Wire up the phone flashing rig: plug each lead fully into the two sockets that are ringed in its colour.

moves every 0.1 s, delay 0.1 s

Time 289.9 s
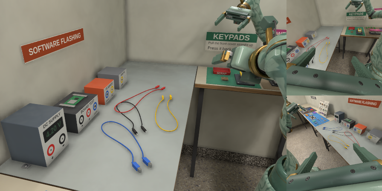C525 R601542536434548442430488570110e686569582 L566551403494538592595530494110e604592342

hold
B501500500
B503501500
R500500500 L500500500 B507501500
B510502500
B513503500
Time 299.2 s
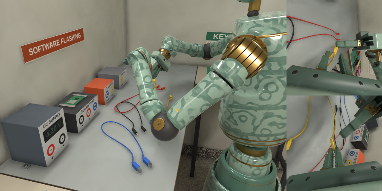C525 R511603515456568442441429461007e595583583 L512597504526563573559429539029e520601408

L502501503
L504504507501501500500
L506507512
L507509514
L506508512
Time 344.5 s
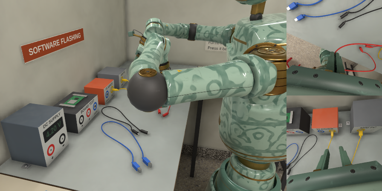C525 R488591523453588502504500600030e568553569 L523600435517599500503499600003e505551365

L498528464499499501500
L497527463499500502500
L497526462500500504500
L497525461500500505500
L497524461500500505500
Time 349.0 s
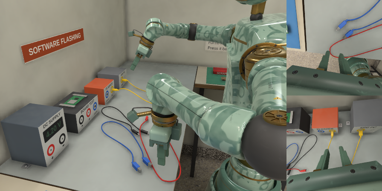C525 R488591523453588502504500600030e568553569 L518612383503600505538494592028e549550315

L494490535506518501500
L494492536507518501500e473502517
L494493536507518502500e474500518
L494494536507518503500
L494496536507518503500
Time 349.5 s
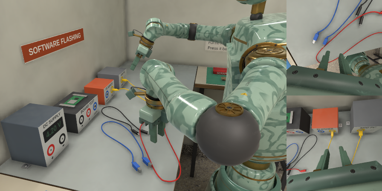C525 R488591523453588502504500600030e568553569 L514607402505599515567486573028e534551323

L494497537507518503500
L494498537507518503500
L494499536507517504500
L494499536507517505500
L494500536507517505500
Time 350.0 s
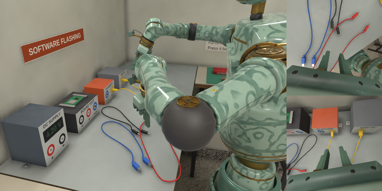C525 R488591523453588502504500600030e568553569 L511606422506596526588483545028e522554335

L494502536507517505500
L494503536507517506500
L494504535507517506500
L495506535507517506500
L495509535507517507500
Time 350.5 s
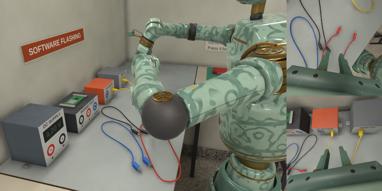C525 R488591523453588502504500600030e568553569 L508608441507593536598488513028e513557348

L495512533507516508500
L496514528506514507500
L498514518505511505500
L500511510503508504500
L500505503
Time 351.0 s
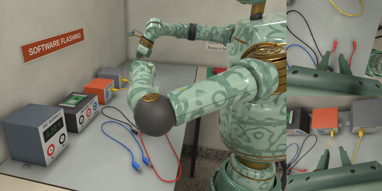C525 R488591523453588502504500600030e568553569 L506614456507589544599499486028e509563359

hold
hold
hold
L502504505501498500500
L503509510501497500500
L504515514500497500500e497506513
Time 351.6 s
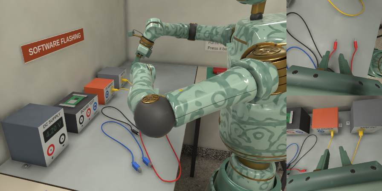C525 R488591523453588502504500600030e568553569 L506616457506589545599500486028e509565360

L503519515500497500500
L502519513
L502517509
L501512506500500500500
L501508504
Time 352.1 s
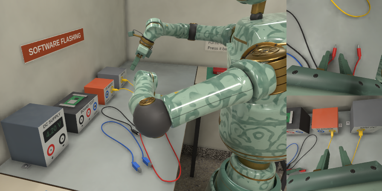C525 R488591523453588502504500600030e568553569 L507625464505589546599500490028e508569366

L501504502
hold
L500500500
L500500500500500500472
hold
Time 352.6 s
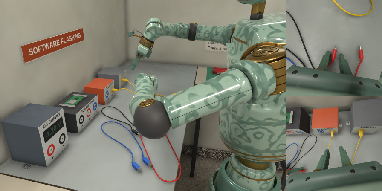C525 R488591523453588502504500600030e568553569 L508628465505589545599500489028e508571368

hold
hold
L501498500
L501495500
L500491500
L500485500
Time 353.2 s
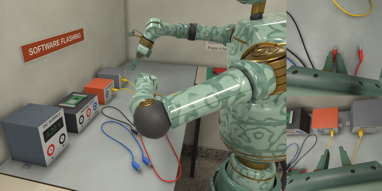C525 R488591523453588502504500600030e568553569 L508627465505589545599500489011e508571368

L501479499
L500477495499497500500
L499475489498494499500
L497468482498490499500
L495460476497487499500
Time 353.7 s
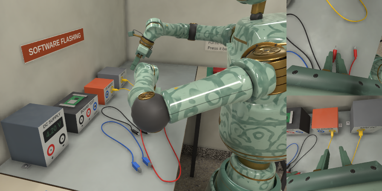C525 R488591523453588502504500600030e568553569 L507616463503590544600499494011e507565366

L493457472497486499500
L491457470497486499500
L489459468497485499500
L488462466498485499500
L485464463498485499500
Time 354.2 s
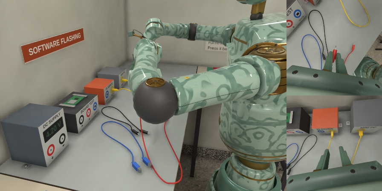C525 R488591523453588502504500600030e568553569 L503595448494592539598498519011e509552354

L482467461498485499500
L480471460498485500500
L478475459498485500500
L474480457499485500500
L472485457499486501500
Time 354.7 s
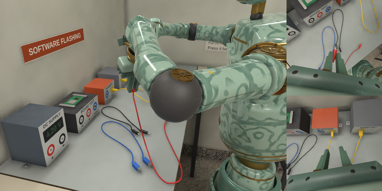C525 R488591523453588502504500600030e568553569 L492578427484593533589499545011e518543340

L469492457499485501500
L467499458499485501500
L465508460499485501500
L464516464500485502500
L464523470500485502500
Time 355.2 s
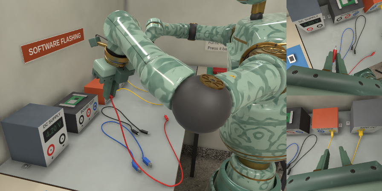C525 R488591523453588502504500600030e568553569 L475576405475593527574500568011e526543331

L465529475500485502500
L466536481500485503500
L468540487501486503500
L471543493501486503500
L474545498501486503500
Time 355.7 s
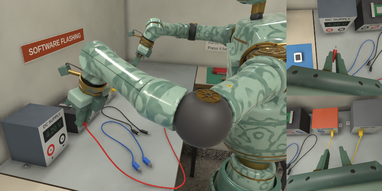C525 R488591523453588502504500600030e568553569 L457593393466592520552501585011e526549330

L476546503502486504500e489517513
L478545505502486504500
L483537506502489503500
L490526507501492503500
L496514505501496502500
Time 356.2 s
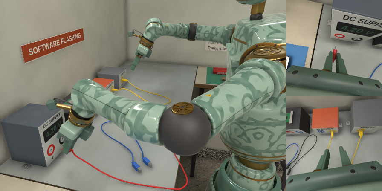C525 R488591523453588502504500600030e568553569 L444616393458590513530500596011e521558337

L499505502
hold
L501499501500500500500
L501499501
L498499502
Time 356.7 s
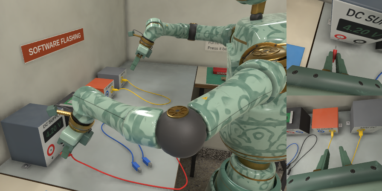C525 R488591523453588502504500600030e568553569 L443619395456589512526500597011e520560339

L495498503
L491497505500501500500
L489497506
L491497506
L493498504
